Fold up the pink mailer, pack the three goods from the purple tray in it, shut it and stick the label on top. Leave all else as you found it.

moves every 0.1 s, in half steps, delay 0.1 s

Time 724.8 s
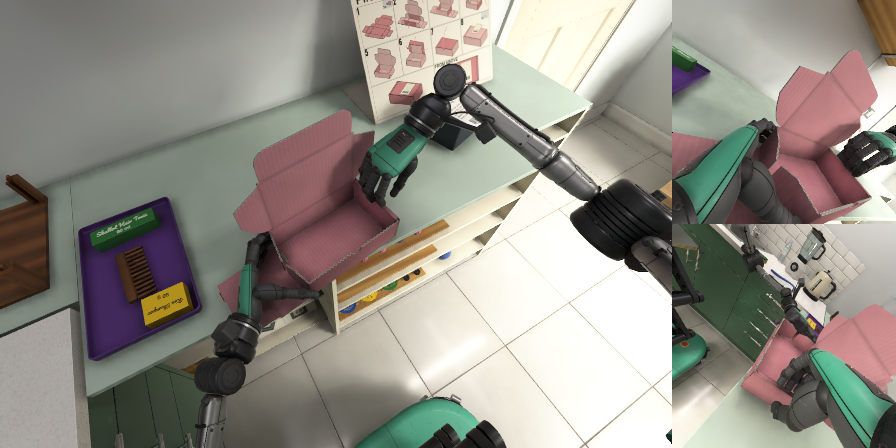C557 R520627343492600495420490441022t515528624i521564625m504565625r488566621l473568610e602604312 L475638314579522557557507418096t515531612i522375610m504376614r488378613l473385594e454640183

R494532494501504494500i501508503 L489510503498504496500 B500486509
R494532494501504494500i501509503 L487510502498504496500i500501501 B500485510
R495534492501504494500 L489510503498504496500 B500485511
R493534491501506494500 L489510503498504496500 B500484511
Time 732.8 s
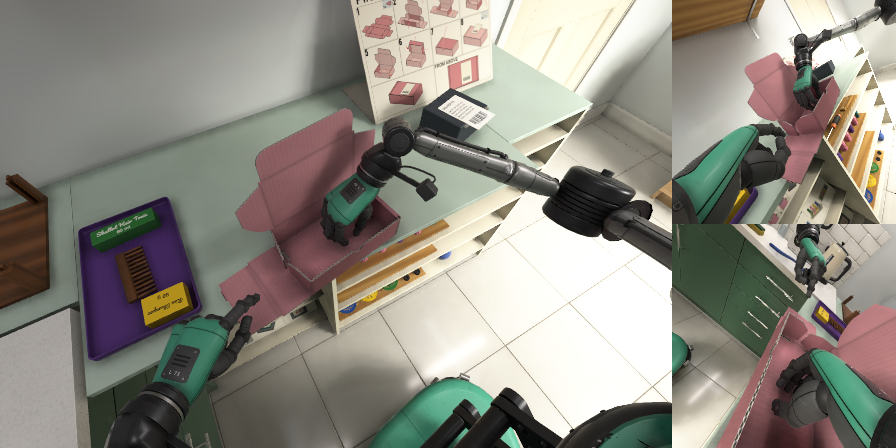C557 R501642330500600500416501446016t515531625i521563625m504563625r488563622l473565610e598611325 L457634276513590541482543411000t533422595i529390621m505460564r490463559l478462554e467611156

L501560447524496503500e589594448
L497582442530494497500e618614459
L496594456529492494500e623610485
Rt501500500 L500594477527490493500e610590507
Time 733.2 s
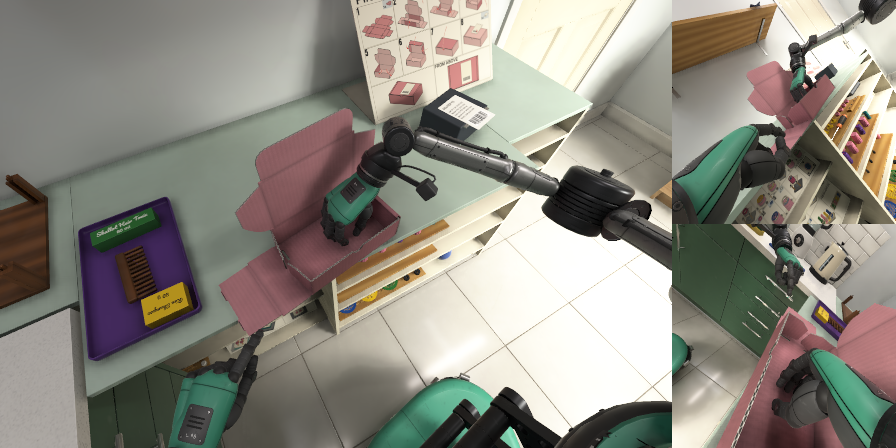C557 R501642330500600500416501446016t515531625i521562625m504563625r488563622l473565610e598611325 L458651265510578561486562423000t533422595i529390621m505460564r490463559l478462554e490633149

L502584492523492493500
L497566505516494496500
L483536536508496498500
L471510557503498499500
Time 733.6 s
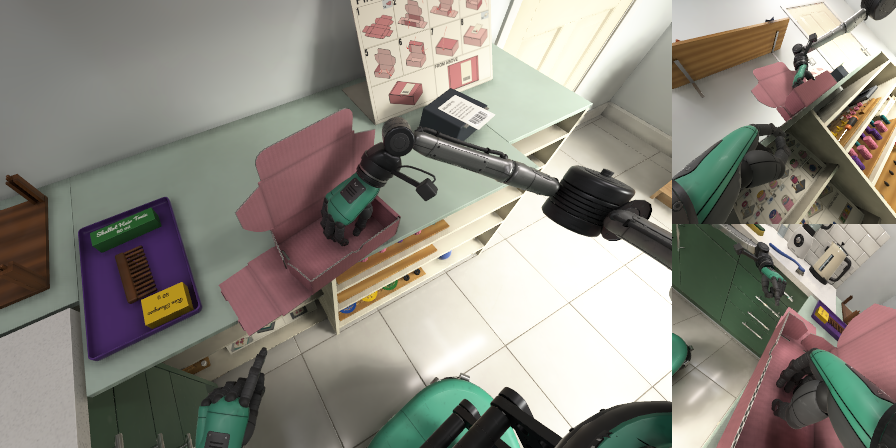C557 R501642330500600500416500446016t515531624i521562625m504563625r488563622l473565610e598611325 L456662267509571570491571430000t533422595i529390621m505460564r490463559l478462554e502644156

L473486549
L483468529
L491448518498502503500
L493434519496506507500i499499500e453472497
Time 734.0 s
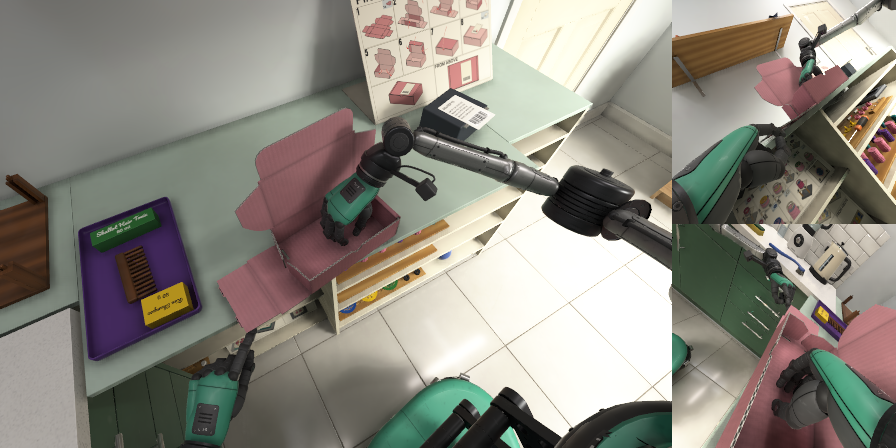C557 R501642330500600500416500446016t515531624i521562625m504563625r488563622l473565610e598611325 L452653275509571570488570430000t533422595i530391622m505460564r490463559l478462554e494643160

L495430527496508514500e444466504
Ri501501501 L496434535496510519500
L500438542499514525500i498497499
L502444550501516529500
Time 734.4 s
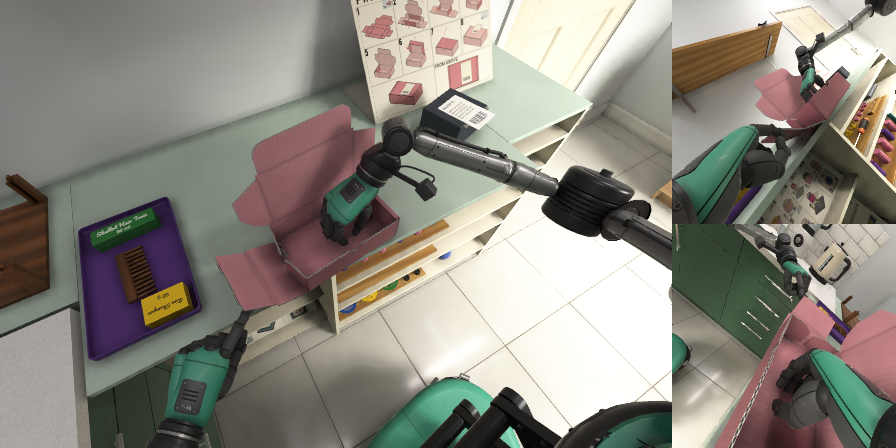C557 R501642330500600500416500446016t515531624i521562626m504563625r488563622l473565610e598611325 L451641281504574567474566430000t533422595i528391622m505460564r490463559l478462554e482637163

L503450558507514532500
Ri500502500 L504456563512512535500
L509466566516512535500i500497499
Ri500502500 L511474567518512532500i501497499
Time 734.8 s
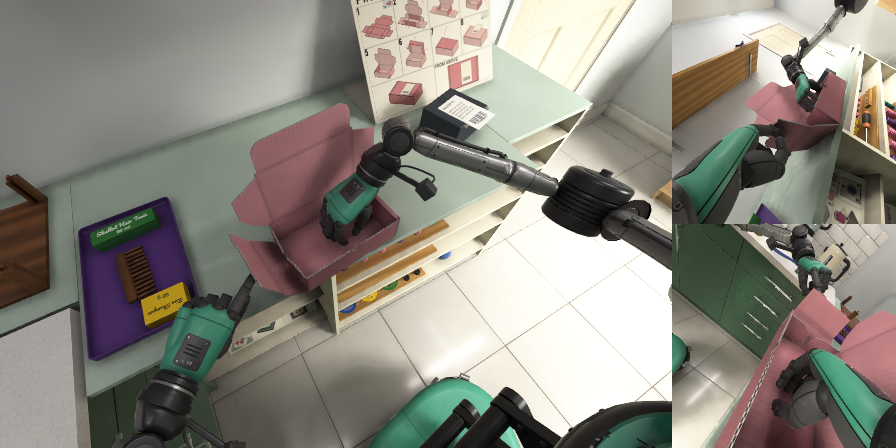C557 R501642330500600500416500446016t514531624i521562625m504563625r488563622l473565610e599611325 L452630296492567574447560440000t533422595i528390622m505460564r490463559l478462554e475635174

L511482563509520517500
Rt502500500 L513488557494528499500i501498498
Rt503500501 L513492552477538484500i501499499
L513496545468540479500
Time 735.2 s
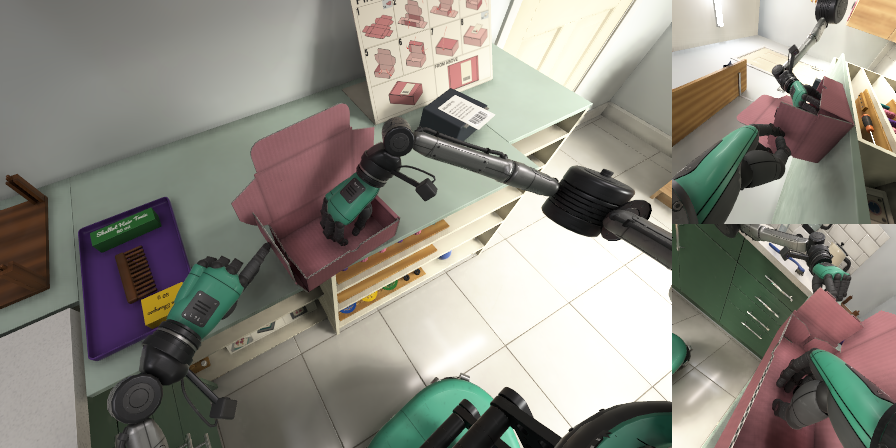C557 R501642330500600500416500446016t514532624i521563625m504563625r488563622l473565610e599611325 L455628307507571570437558448000t533422595i529389621m505460564r490463559l478462554e469633193

L507496527479526485500
Ri500501501
Rt503499501
Li501500500
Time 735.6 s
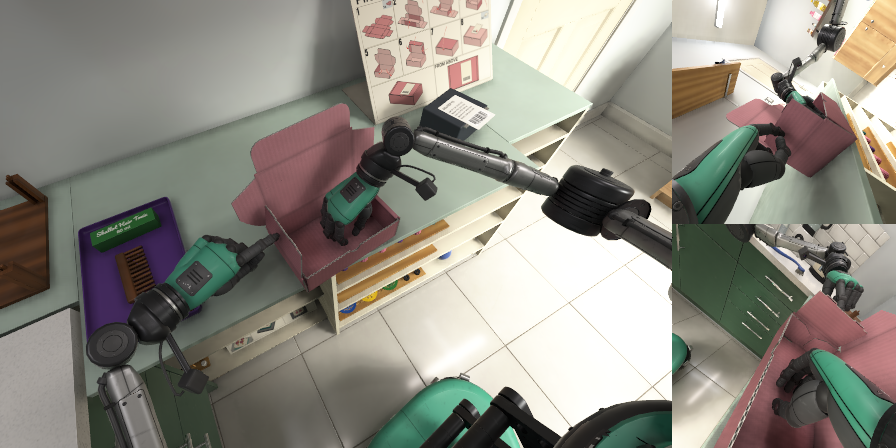C557 R501642330500600500416500446016t514532625i521562626m504563625r488563622l473565610e598611325 L456627309520576562435558450000t533422595i529389621m505460564r490463559l478462554e467628201

Rt503499500 Li501500500
Rt503499500 Li500501501
Lt500502503i499501501m500500501
Rt503499500 Lt498518517i497502502m500501515r500501503l500501501
Ri500502500 Lt493548530i496503502m500487543r500502527l502505515
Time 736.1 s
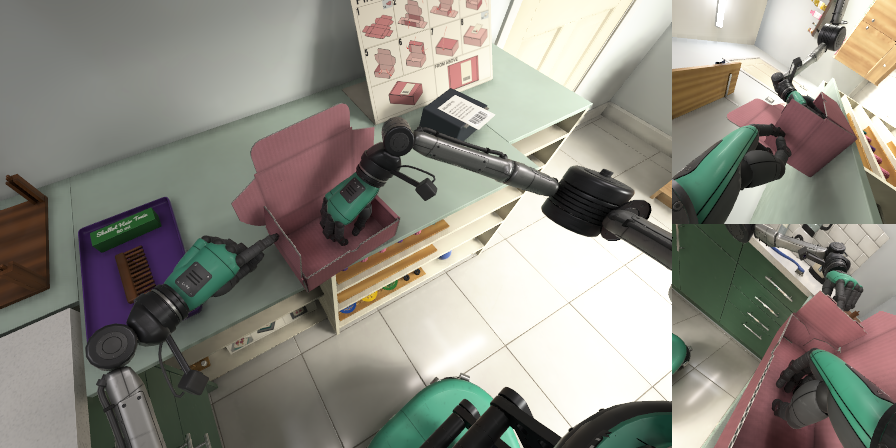C557 R501642330500600500416500446016t514531624i521562626m504563625r488563622l473565610e598611325 L456627309519576562435558450000t533427601i528390622m505461569r490463560l478463555e467629201

Lt487572526i496505503m499453556r498470559l500492543
Rt504499501 Lt486563512i496503502m499442541r497441556l494455551
Ri500503500 Lt489544497m499455515r498432529l493434530
Rt504499501 Li497500500m499477501l495445502
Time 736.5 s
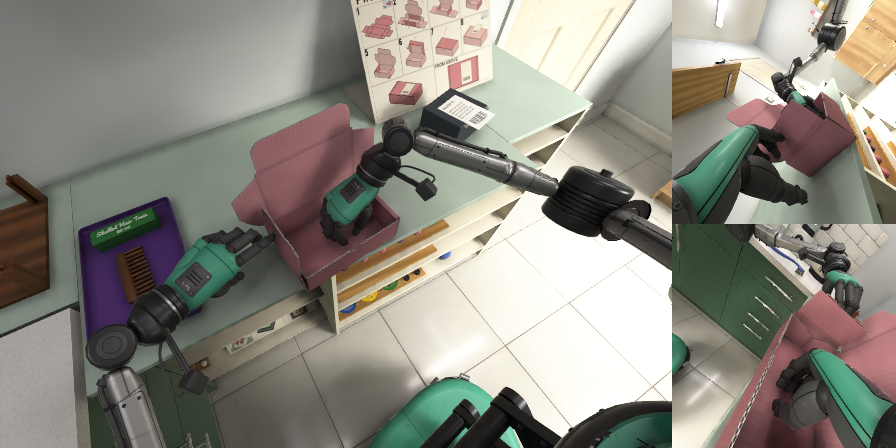C557 R501642330500600500416500446017t514532624i521563625m504563625r488563622l473565610e598611325 L456627309519576562435558450092t517506625i523395624m504403626r488403624l473412609e467629201

Lt497510497m500487499r500483497l499477494
Ri500501501 Lt499504499i498499499l500491496
Ri500503501 Lr500498499
Rt502504500i500499500m500499500 Li499498499l499497498
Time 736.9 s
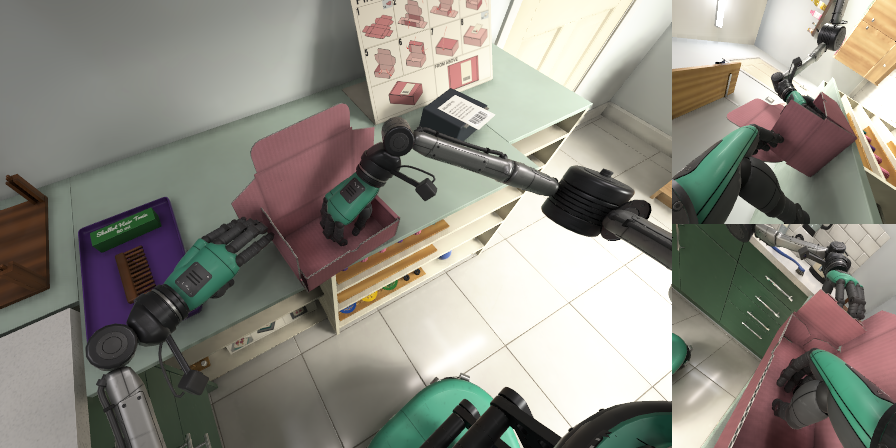C557 R501642330500600500416500446017t514531624i521564625m504563625r488563622l473565610e598611325 L456627309519576563435558450096t515512623i520398625m504394625r488394621l472396603e467629201

Rt501508498i500497499m500497499 Ll500499499
Rt501509498 Li500494498
Rt501506498 L499500509500504500500l500501501
Rt501504499m500501500 L500498516500508500500t500497501i501497499m500503500r500503500l501504502
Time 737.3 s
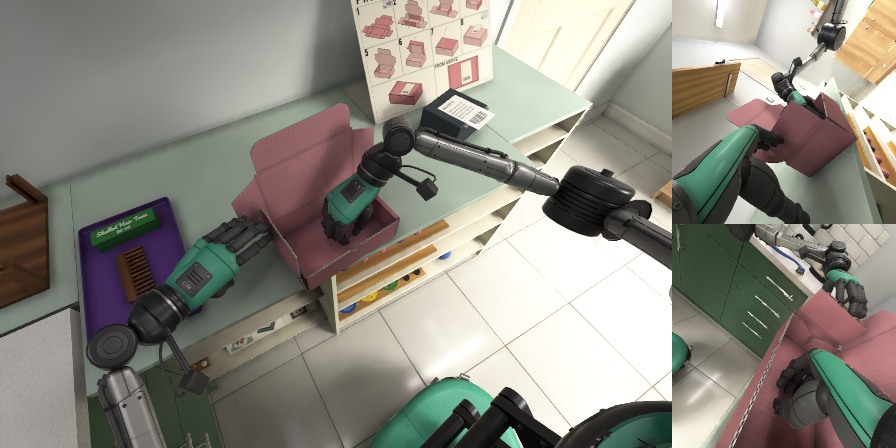C557 R501642330500600501416500446012t514534623i521561624m504560624r488563622l473565610e599611325 L456627310521576562434558452096t515512623i520394624m504394625r488394621l472396603e467628202

Ri500501500 L505498519498508499500l500502501
L513500517t500495502i501499500r500501500l500499499
Rt502506499i500499500m500499500 L515502514i500504501r500503500l500500501
Rt502507499 L515500514t500492502i500505502m500502501r500506500l500504502
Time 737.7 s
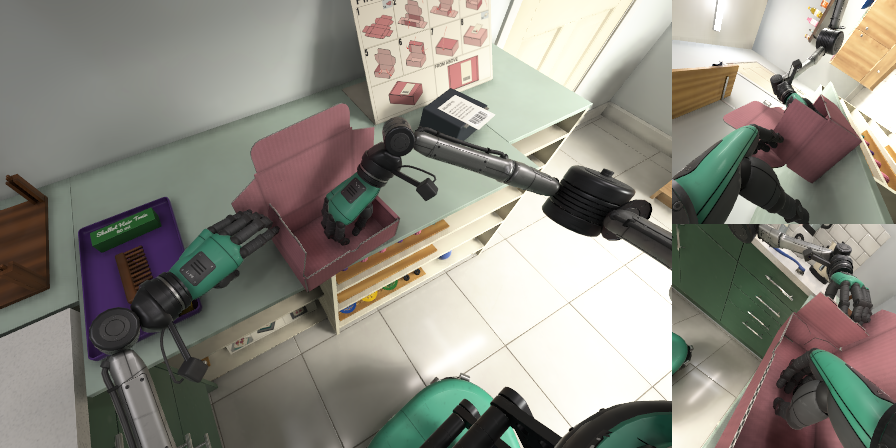C557 R501642330500600501416501446012t514534623i521561624m504561624r488563622l473565610e599611325 L459626313523576561433558453095t515507625i520398626m504396625r488398621l472398603e467627206

Ri500498500 L517502515t500483503i500509503m500505501
Ri500499500 L520502517t501474502i500512502m500508501l500503502
Rt501497501i500502501m500502501 L520504517499500502500t501475500i500512502m500507500
Ri500503501 L520508517498500503500t501475497i500512501m500507500r500501500
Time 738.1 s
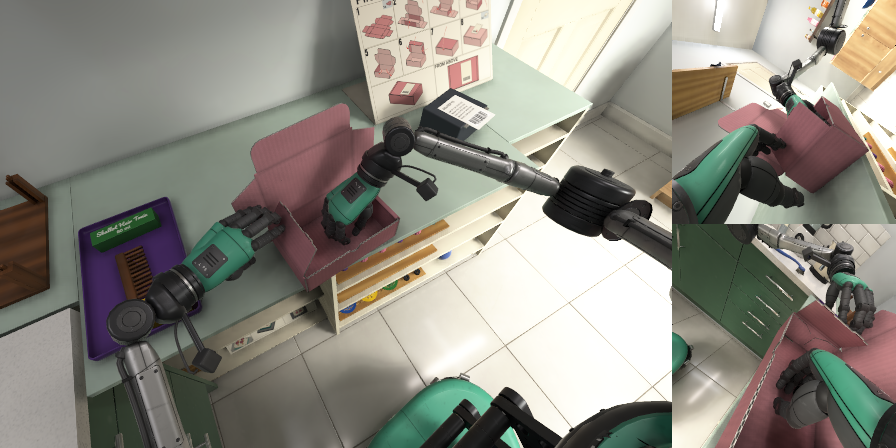C557 R501642330500600501416501446011t514534623i521560624m504560625r488563622l473565610e599611325 L463626316522576561433558453059t516482627i520413629m504404626r488402621l472402606e468628207

Rt502496501 L520512517497500505500t500488498i500505500r500503500l500502501
Rt502497501i500503501m500502501 L521514520497500505500t499515499i501500497m500510500r500514500l500510503
Ri500503501 L521518520496500507500t499525499i502490495m500503499r500507500l500506503
Rt503498501i500504501m500503500 L520518517493500508500t499515499i502491493m500507499r500509500l500505502
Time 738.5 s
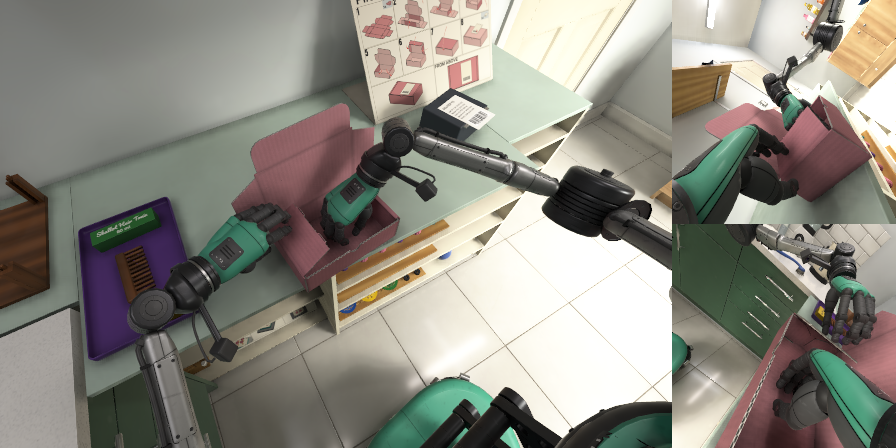C557 R501642330500600501416500446014t514532624i521561625m504561625r488563622l473565610e598611325 L467628319520578560431554452056t515486625i520418627m504413626r488412621l472410608e469629209

L517518515492498509500t500507499i502491494m500501500r500501500
Rt503497502m500503501 L513518513492498514500t500501500i501499498r500501500l501503501
Rm500500501 L508518510490500517500t500499500i500504502m499500500r500502500l500504500
Ri501504501m500499500 L505520508487500518500t500493500i499509504m500502500r500505500l500506500
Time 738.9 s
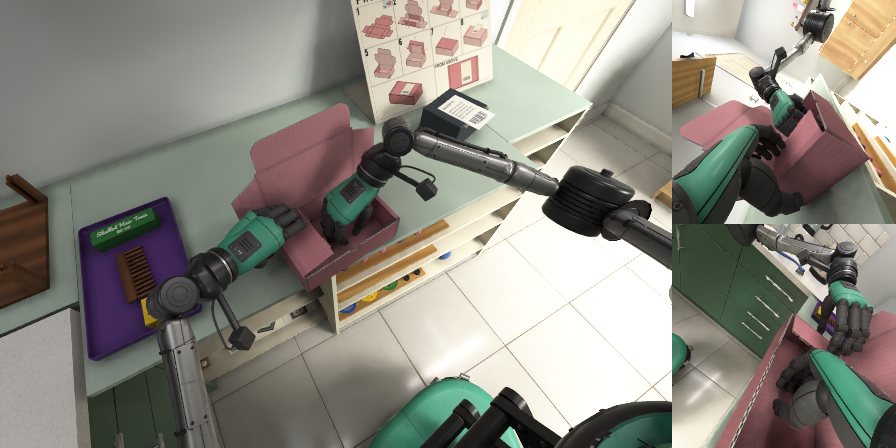C557 R501642330500600500416500446016t514532624i521563625m504564625r488563622l473565610e598611325 L471632321512583554427544448064t515491625i521411623m504414625r488414622l473413610e468627211

Rt504497501m500499500 L503518507486500520500t501483498i499513502m500505499
L501516505489500519500t501479497i500513500m500506499r500504500l500503500
Ri500501501 L500514504489500519500t501491499i500507500m500502500
L501514503488500516500t500499500i500507500m500504500r500507500l500506500
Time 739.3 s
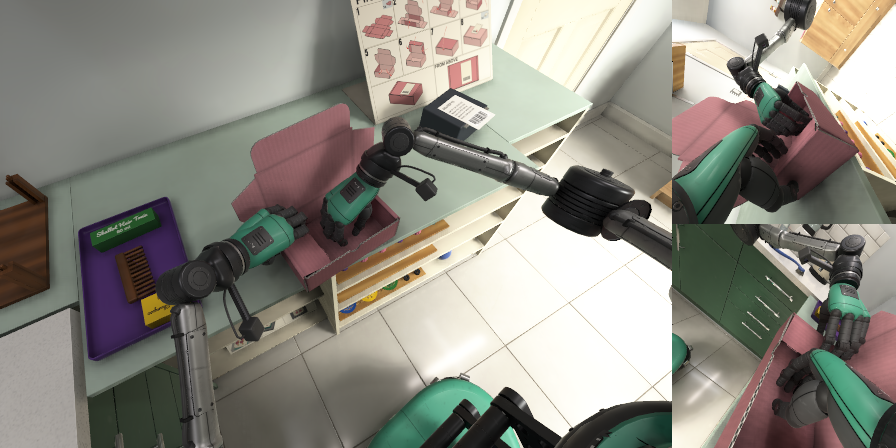C557 R501642330500600500416500446017t514531624i521564626m504563625r488563622l473565610e598611325 L471635322500589546421528445040t515475623i521421625m504420625r488420622l472418610e467624212

Rt504497501 L502512504488500516500t500502501m500504500r500508500l500508500
Ri500501500 L500514504489500514500t500500501i500506500m500504500r500507500
L498514503489500514500t500498500m500503500r500505500l500504500e491484507
Rt505497501 L497512501491500515500t500497499i500504500m500503500l500503500
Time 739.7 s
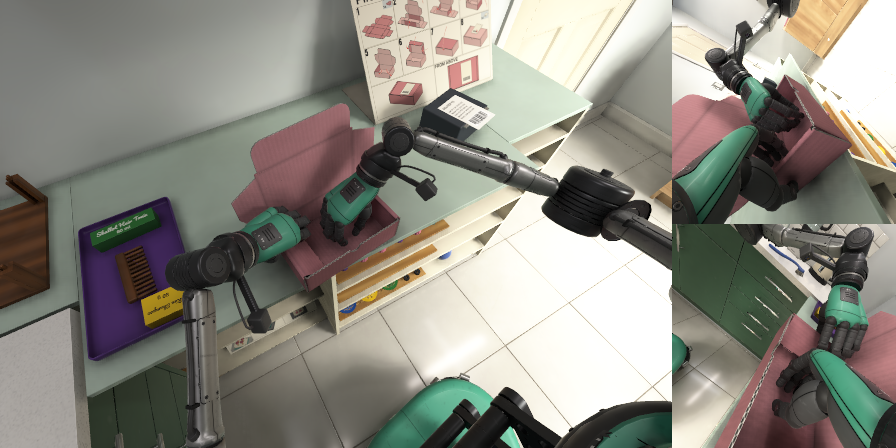C557 R501642330500600500416500446017t514531624i521563626m504563625r488563622l473565610e598611325 L471638321488592538419513443035t515476624i521427625m504425625r488429622l472427610e465621214

L497508501495500509500t500497499i500504500m500503500r500503500l500503500
Lt500498500i500504500m500503500l500503500
Ri499500500 Lt500498500r500502500
R499502502500500500500 L499502502t500498500i500503500m500502500r500502500l500502500
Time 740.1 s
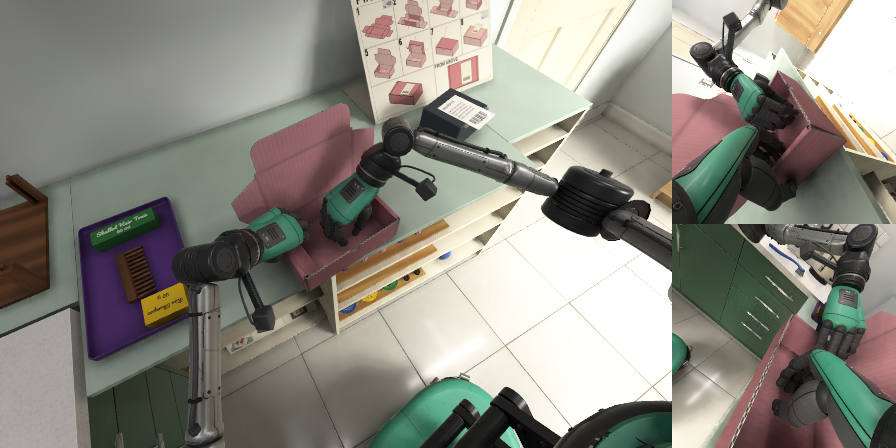C557 R501642330500600500416500445017t514531624i521563626m504563625r488563622l473565610e598611326 L470638321486592536419510443030t515473623i521429625m504428625r488432622l472430610e465620215

Lt500497500i500504500m500502500r500502500l500502500
R499502502 Lt501496499i500505499m500502500r500502500
Rt501499500i500499500 Lt501494499i500505499m500502500l500502500
Lt500493499i500505499m500503500r500502500
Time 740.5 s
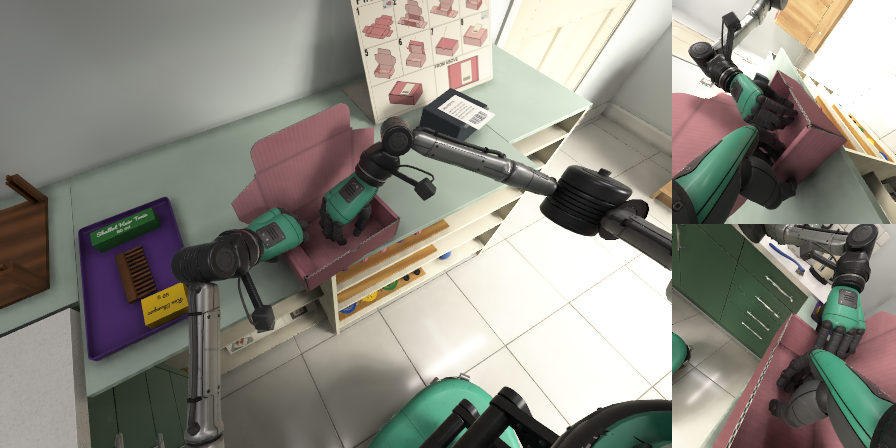C557 R501642330500600501416500445019t518529625i520563626m504563625r488563622l473565610e598611326 L470638321486592536419510443026t515472623i521431625m504431625r488434622l472432610e465620215

Rt500500499 Lt500492499i500506499
R503508499t499500500 Lm500502500l501502500
R507518497t499501500 L500500500499500502500t500498500i500503500m500500501r500501500
R508522495498500499500t498502500i501500500 L501500498497500505500t500499500i500501500m500499500l500501500
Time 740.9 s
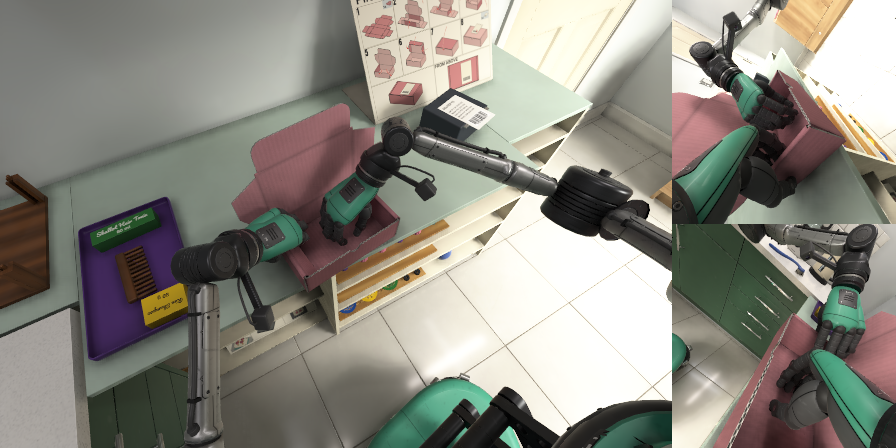C557 R501642330499600501416500446018t517529625i520562626m504563625r488563622l473565610e599611326 L470638321486592536419510443024t515471624i521431625m504432625r488436622l473434610e465620215

L500504500495500509500t500500499i500500499r500499500l499499500
L499508502494500510500t500499500i500502500m500501500r500501500l500500499
L497508501492500509500t501493499i500505499m500503500l500501500
L496508500494500506500t502483496i500510498m500505499
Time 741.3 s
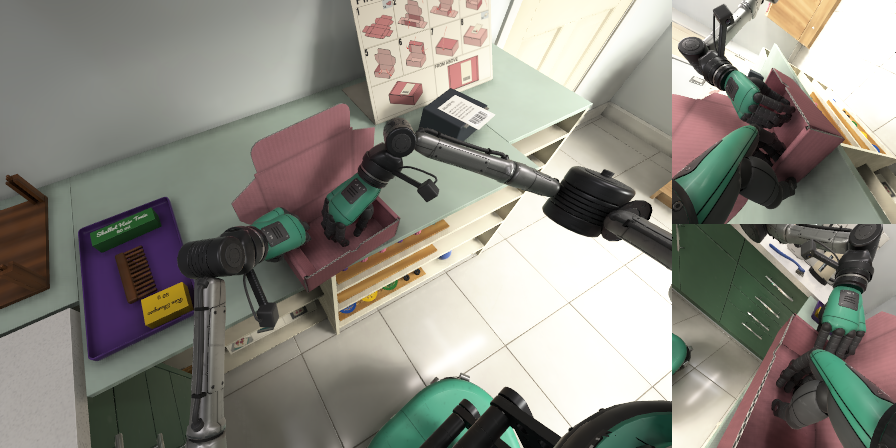C557 R501642329500600500416500446017t515531624i521562625m504563625r488563622l473565610e599611326 L470639321479593531418501443022t515469624i521432625m504433625r488437621l472435609e465619216

L496508500t503473490i500516496m500508498
L496504500t504470487i500518495m500509497
L496504500501500498500i500518494r500505498
Lt504471487i499520493m501511496l500502500
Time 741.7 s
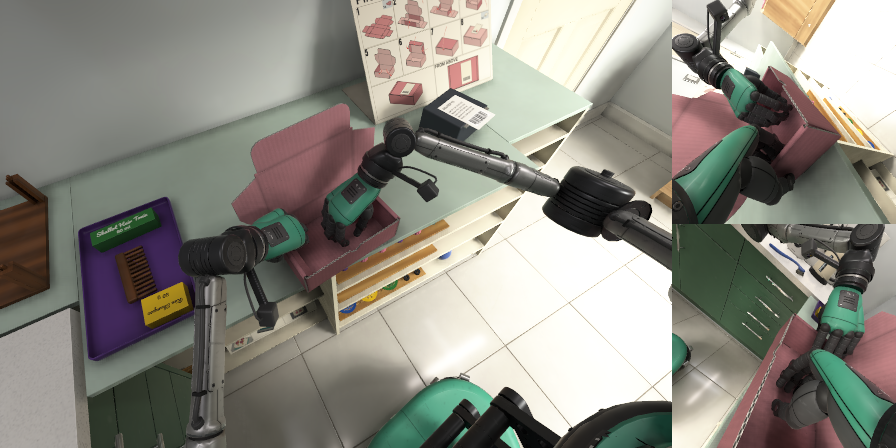C557 R501642329500600500416500446017t515531624i521562625m504563625r488563622l473565610e599611326 L470639320479593532418501443017t515465623i521433625m504434625r488437621l472435610e464619216

L496506500501500498500
Rt501501500 L496506500499500497500r500504499
L497504501499500497500
L497504501501500498500
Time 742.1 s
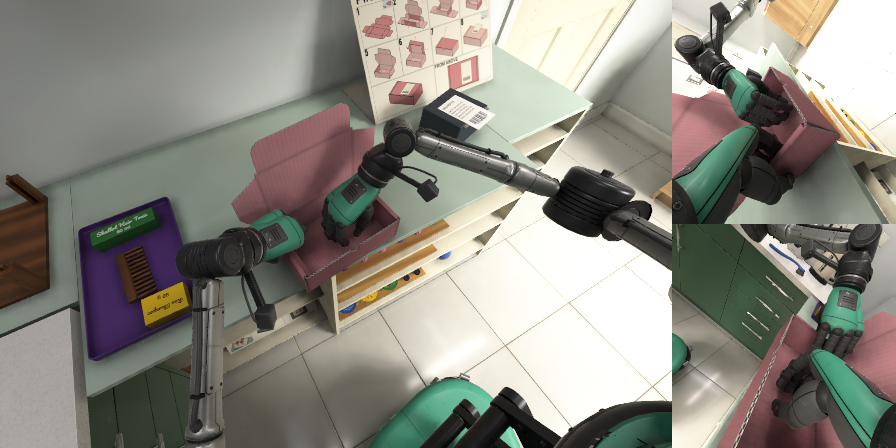C557 R501642329500600500416500446017t515531624i521562625m504562625r488563622l473565610e599611326 L469639320481593532418503443012t515464623i520437624m505437624r487438621l472437610e464619215

hold
Lt504472487i500515495m500508497r501504499l501502500
Ri500501500 Lr501504499
Lm500507498l500502500
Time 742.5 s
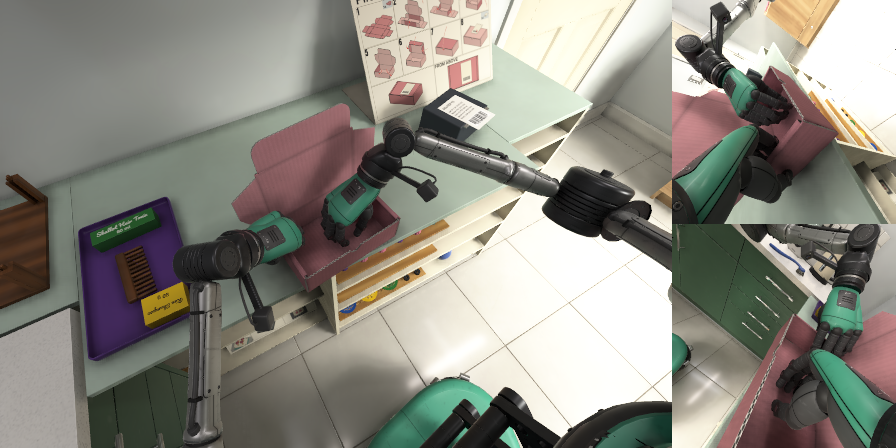C557 R501642329500600500416500446017t515530624i521562625m504562625r488563622l473565610e599611326 L469640320481592533418503443004t514460622i521442623m505441623r488440621l473439610e464619215

Rt501502500 Lr500504499
Lr500505499
Rt501502500 Lt504480492i500508498m500504499r500504499
Lt503487495i500504499m500502499
L503504502t503491497i500502500m500501500r500503499
Rt501503500 L506508501497500501500t502494498i499500500m499500500
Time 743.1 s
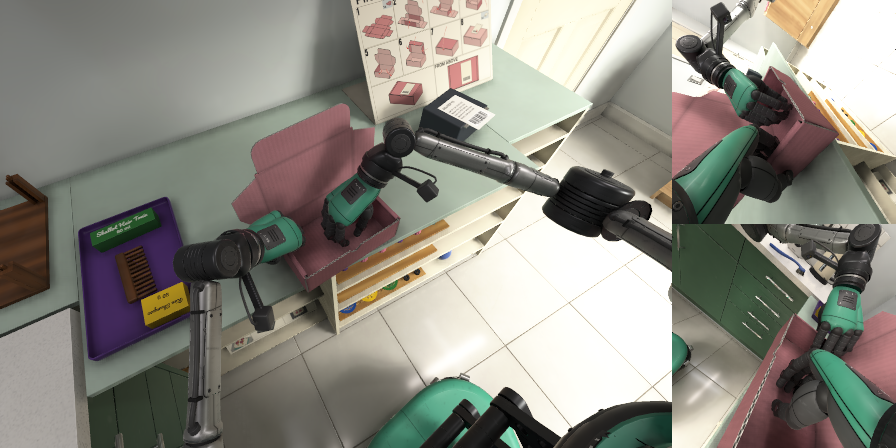C557 R501642329500600501416500446017t515531624i521562625m504563625r488563622l473565610e599611326 L469639320481592533418503443005t515461622i521442624m505441624r488441621l472439610e464619215

Ri500501500 L507508500t502495499i500499500r500502499
Lt503497499i500499500m500499500
L502506501500500500500t504497499r500501500
Lt502496499r500499501
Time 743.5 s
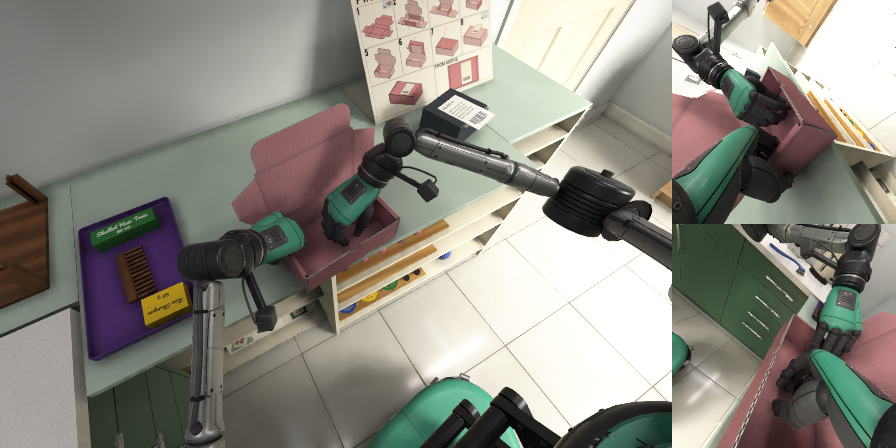C557 R502642329500600501416500446017t515531624i521563625m504563625r488563622l473565610e599611326 L469640319480593532418502443009t514464623i521441624m504440624r488441621l472439610e464619215

R500522500 Ll500502500
Lt502492498i500502500m500501500r500501500
Lt503481493i500508498m500504499r500503499
Lt505470486i500514494m500507497r500504499
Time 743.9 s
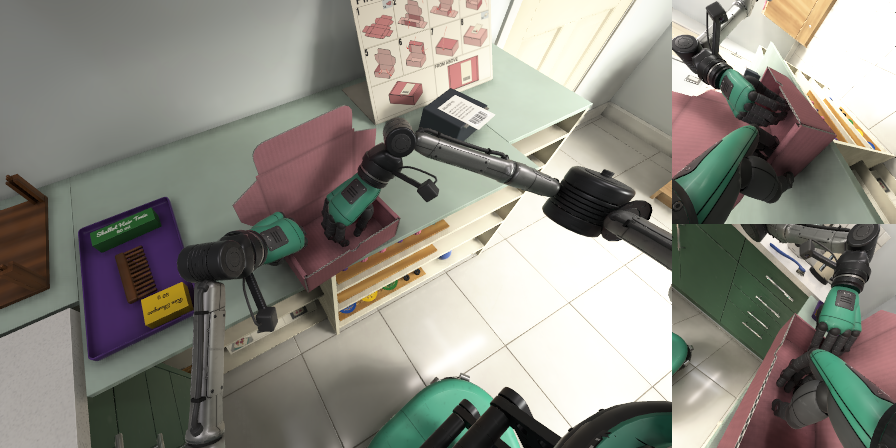C557 R502642329500600501416500446017t515531624i521563625m504563625r488563622l473565610e599611326 L469640319479592532418502443006t514462623i521442624m504441624r487441621l472441610e464619214

Ri500500501 Lt505470485i499513494m500507497r501504498
Lt505470485i499514494m500507497r501505498l501503499
L502502504
Lr500504499
Lt505474488i499512496m501506498r500503499
Lt504480492i499508497m501504499
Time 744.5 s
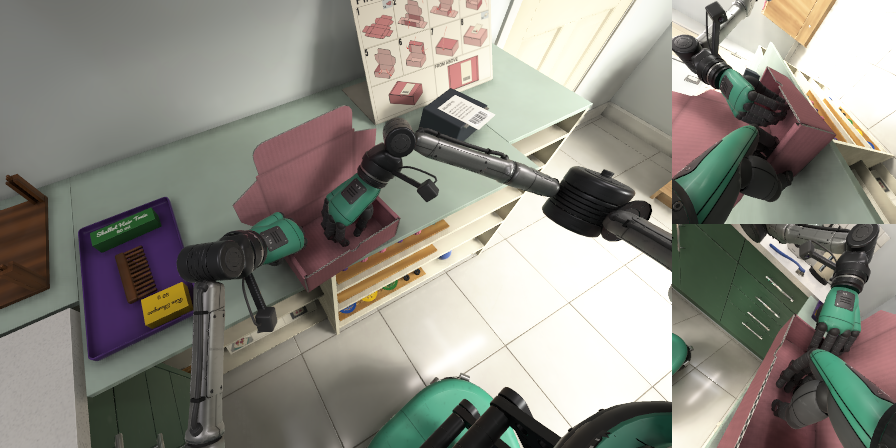C557 R501642329500600500416500446017t515531625i521562626m504563625r488563622l473565610e599611326 L469640319479593532418501443004t514461623i520443624m504442624r487441621l472441609e464619215

Rt502503500i500501500 L502502504504500500500t503484494i500505498m500502499r500502499
L500498500523498504500t503488496i500504499l500501500
L498494499540498508500t503490497i500502500m500501500r500501500
Rt502503500i500501500 L497494498547496514500t502491497i500501499
L497496498545496522500t501492497i500500499m501500500
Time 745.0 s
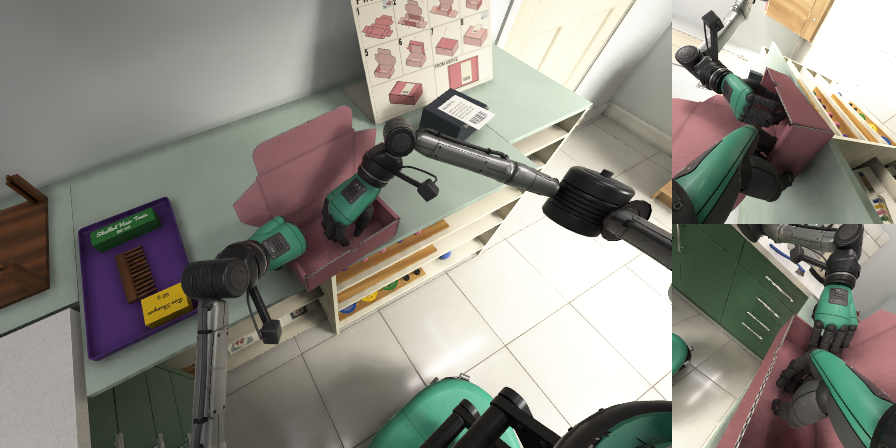C557 R502642329500600500416500446016t515531625i521563626m504563625r488563622l473565610e599611326 L469639320472581552418509443006t516463624i521442624m504441625r487440622l472440610e465625204

L500502500539496535500t498493498m500500499
L502506501534496541500t497494498i500501500r501503499
L502508501521498527500t497496498
L499512502509500512500t497496499i500501500
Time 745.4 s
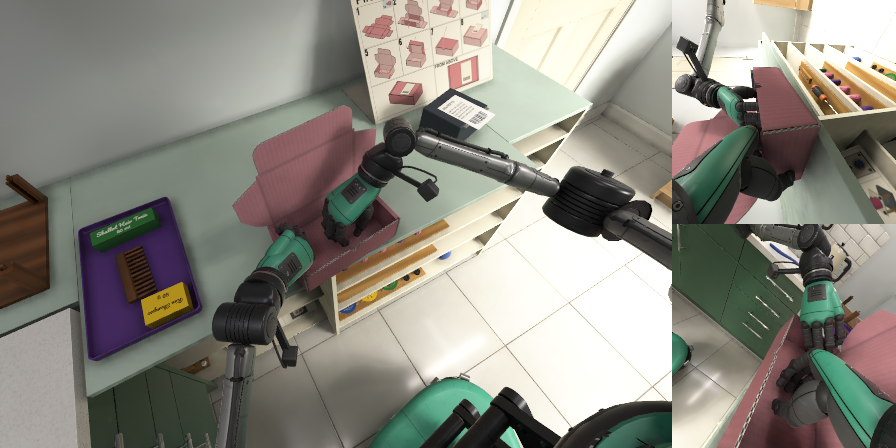C557 R502642329500600501416500446016t515532625i521563625m504563625r488563622l473565610e599611326 L469639320454557568418501443007t516462623i521441624m504440624r488440622l472442609e466629195

Rt502502500i500499500 L499520502m500501500
L499528502
Lr500502499
L496526502m500501500
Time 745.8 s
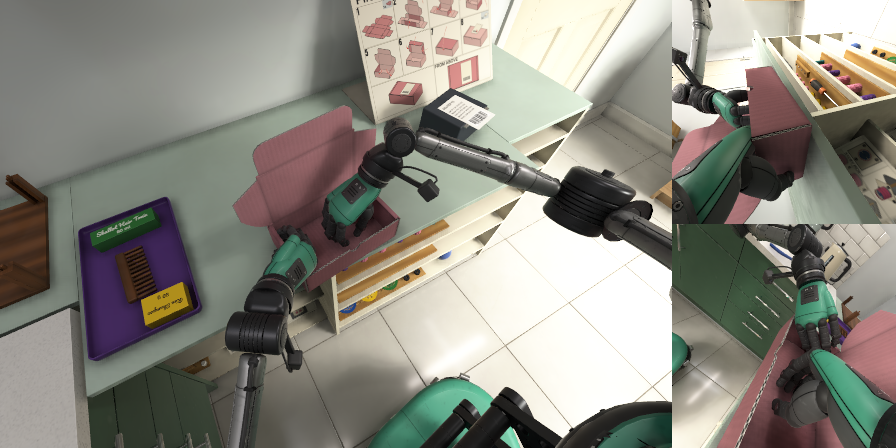C557 R502642329500600501416500446016t515532625i521563626m504563625r488563622l473565610e599611326 L469640320453556568418501443007t514463624i521441624m504440624r488441622l472442609e467629194

Rt502501500 Lt503495499
Lr500501500
hold
hold
Rt503501500 L496512502
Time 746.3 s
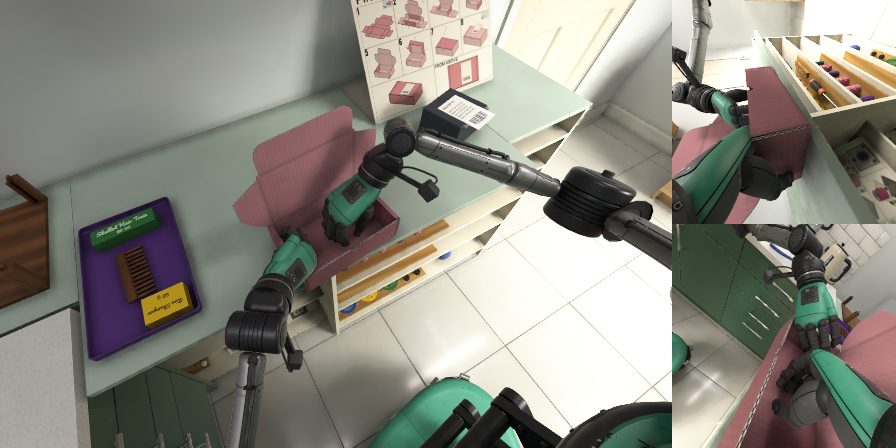C557 R502642329500600501416500446016t514532625i521563625m504563625r488563622l473565610e599611326 L469640320453557567418500443007t514463624i521441624m504441625r488441622l472442609e467629195

L496502502
L496502502i500502500r500502499l500501500
L499502502t500495499m500502500
Rt503501500
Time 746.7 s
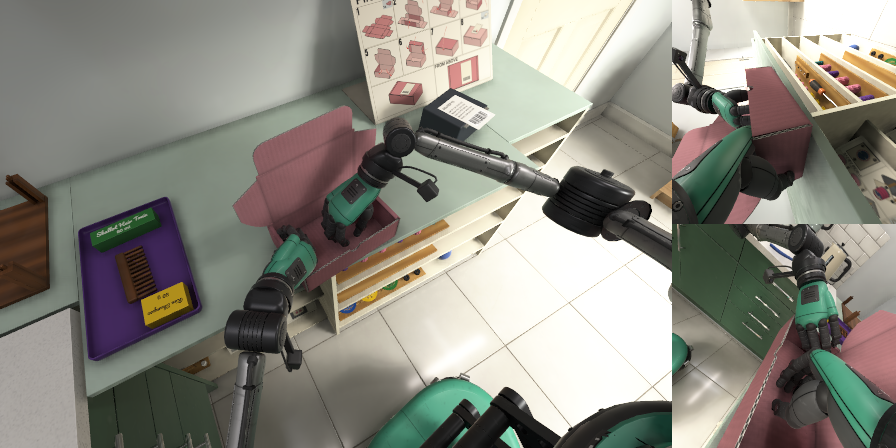C557 R501642329500600501416500445016t515531624i521562625m504563625r488563622l473565610e599611326 L469639320453557568418500443007t515463624i521441625m504440625r488441622l472443609e466629194

Li500503499l500501500
Lt500494498m500503499
L496504502502500501500 B504502498
Lr500501500l500501500 B511507494
Lm500502499 B518511490
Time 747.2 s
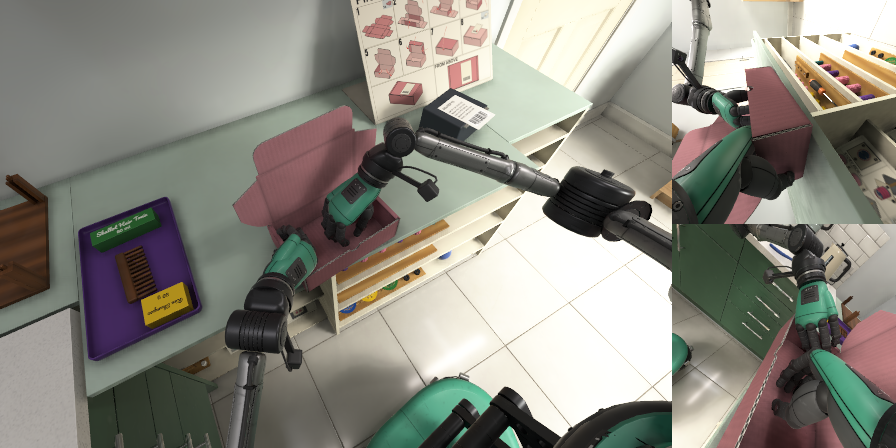C557 R500642331500600500416500446016t518532624i521562625m504562625r488563622l473565610e598611326 L468639322453556568417500444006t515462624i521441625m504441625r487441622l472444609e464629196

Ri499500500 Lt499494498 B525514487
Rt498500500 B530517484
Rt496500500 B533520482
Rt495499500 B534521481
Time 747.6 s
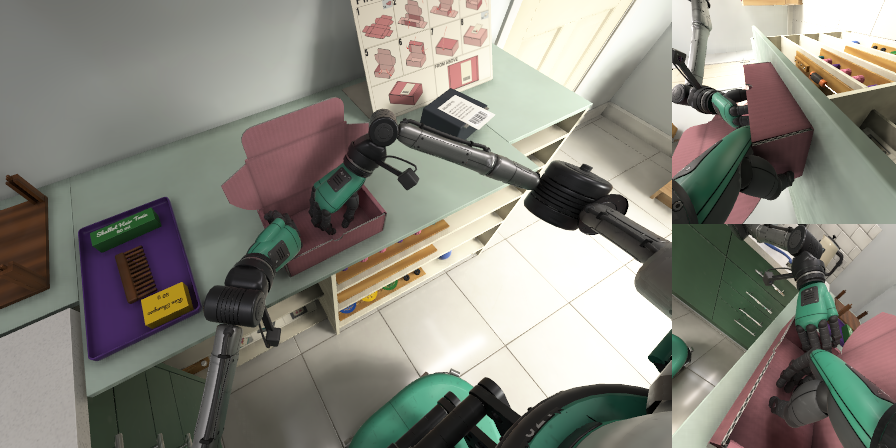C557 R491642341500600500413499451015t520532624i521562625m504562625r488563622l473565610e590611331 L458639334457556571415500448006t514462624i521442625m504441625r487440622l473445609e450629207

Rt494499500 B534520482
Rt493499500 L498502503 B532518483
Rt492499500 B528516485
Rt492499500i500501500 B522513488
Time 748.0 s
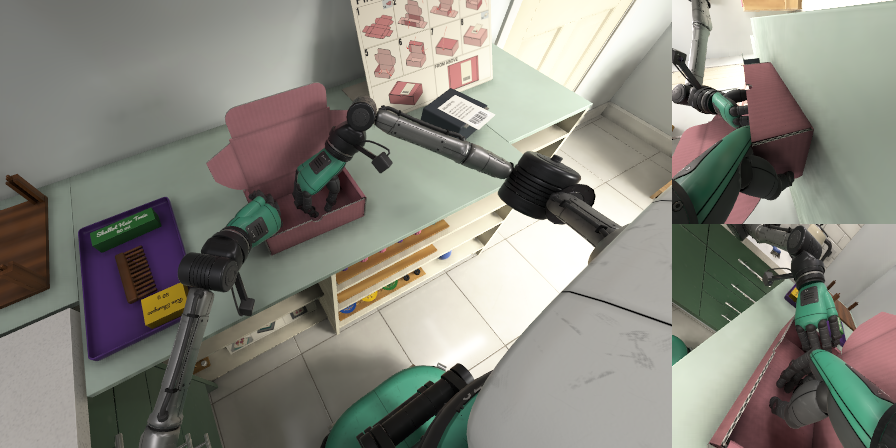C557 R484642350500600499411499455015t519532624i521562625m504562625r488563622l473565610e581611336 L451640344460556573412500452006t514463624i521442625m504441625r487440622l473445609e435629220

Rt491498500 B515509492
Rt491498500 B508505496
Rt490498500 L501502503
Rm500501501
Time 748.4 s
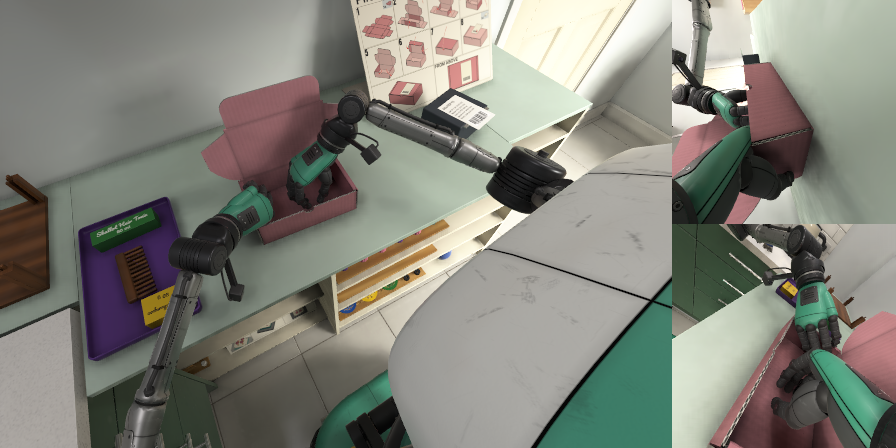C557 R482642353500600500410499456014t515533623i521562625m504562625r488563622l473565610e578611338 L448639348461556573412500453007t514463624i521442625m504441625r487440622l473445609e431629224

Rt492497501 Lt499495498r500503499
Rt493496501i501501501 Lt499496499i500501500
hold
Rt494495501 Lt499494498
Rt494494501 Lt499493498i500502500
hold
Lr501502499
R498502503500500500500t495493501
Rt496493501 L498508503t499495498i499501499
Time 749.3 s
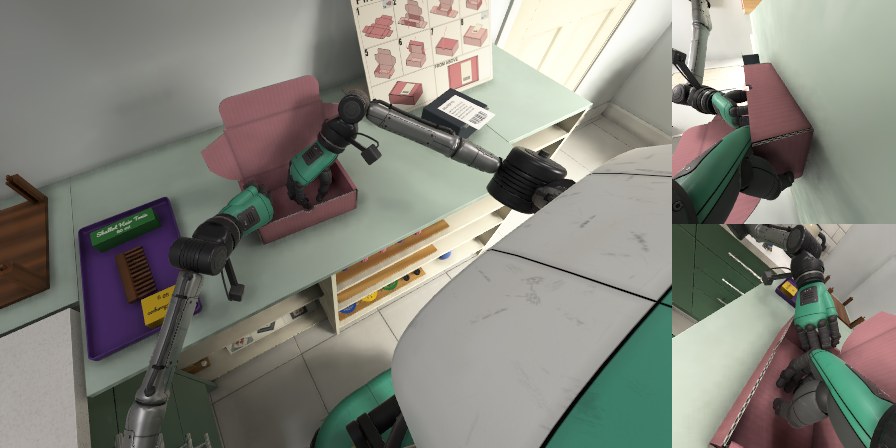C557 R482642353500600500410500456016t512532624i521562626m504563626r488563622l473565610e578611338 L449640348461556573412500453007t514463624i521442625m504441625r488441622l473445609e431629224

Rt498494501 L499518502r500501500
Rt500496501 L500526500t500494498
Rt501497501i500499500 L500534500t501493498i500502500
Rt503498500m500500499 L499536502t503493499r500502499
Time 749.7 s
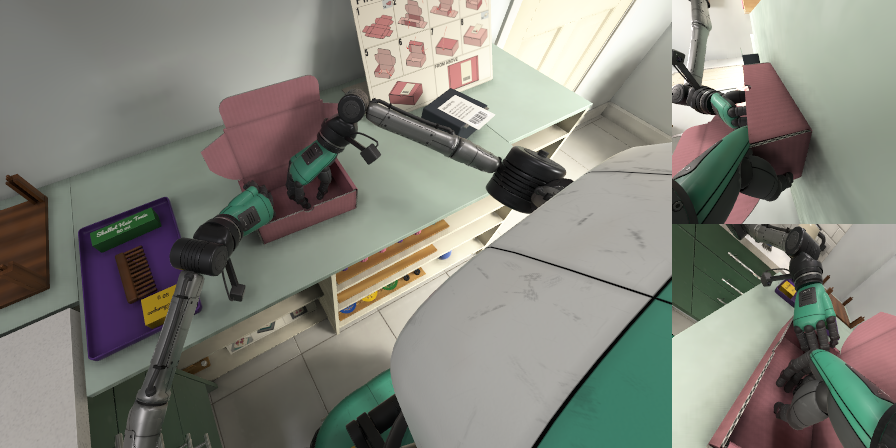C557 R482642353499600500410499456020t510528625i521563626m504563626r488563622l473565610e578611338 L449640348461556573412501453007t511463624i520442625m504441625r488441622l472445609e431629224

Rt504499500
Lt504493498
Rt504500500
Rt505501500
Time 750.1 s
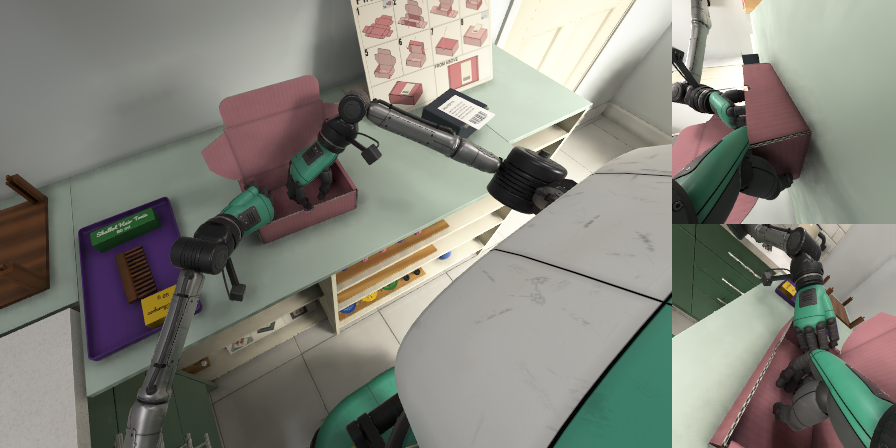C557 R482642354499600500410499456019t512528624i521562626m504563625r488563622l473565610e578611338 L449641348462558572412500453007t511464624i521443625m504442625r487441622l471444610e431629224

hold
R499502502t504502500 Lr500501500
R499484502i499500499 L497520501t502497500i500501500m500501500l501500500
R499456502t503502500 L497506501t500501500i500499500m500499500r500499500l500499500
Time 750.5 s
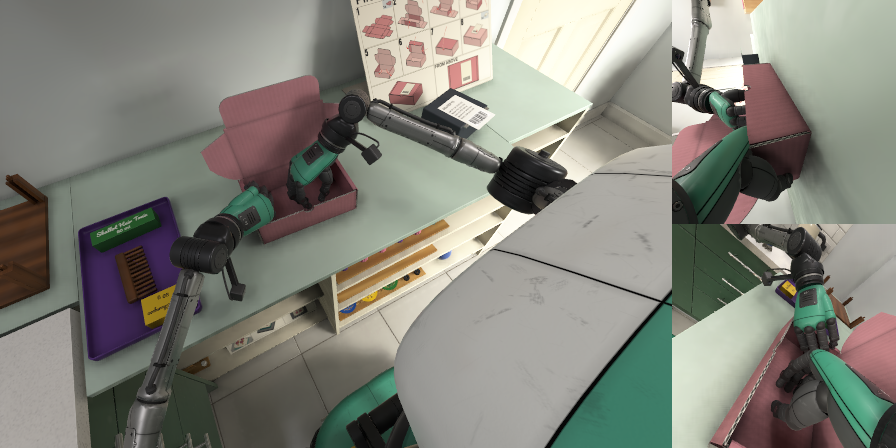C557 R482641353499600500410499456018t516530624i521562626m504563625r488563622l473565610e578611338 L449641348462558572412500453007t511464624i521442625m504442625r487441622l471444610e431629224

R498450503t500501500 L496498502502504501500i500499500
R497464501t498501500 L496494502498508499500t500502500i500498500m500498500r500498500l500498500
R503458502498506503500 L497486501490508494500t500502500i500497500m500497500r500497500l500497500
R513442505496514507500 L500476500480506490500t500504500i500496500m500496500r500496500l500496500
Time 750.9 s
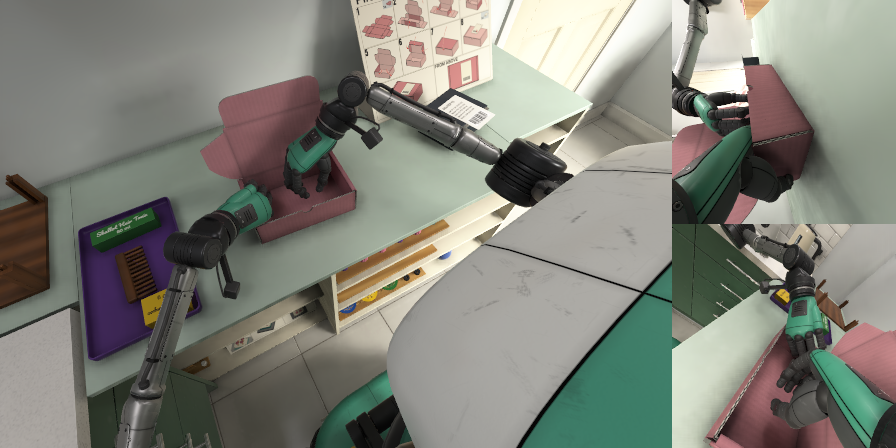C557 R482629354498600499409497459016t515531624i520562625m504563625r488563622l473565610e578608340 L448639348467564569410500457013t511467624i521440625m504439625r487439622l471441610e430627226

R518432509497520510500 L502466501468504483500t502506500i500495500m500495500r500495500l500492500
R520430510497522510500t500498500i501502501m500501501r500502500l500501500 L504456498454502475500t503505500i500496500l500493500
R538454514498518508500t500495500i501505501m500505501r500505500l500505500 L503452495447502471500l501494500
R566488518498512508500i500505500e572504496 L500454493446502470500
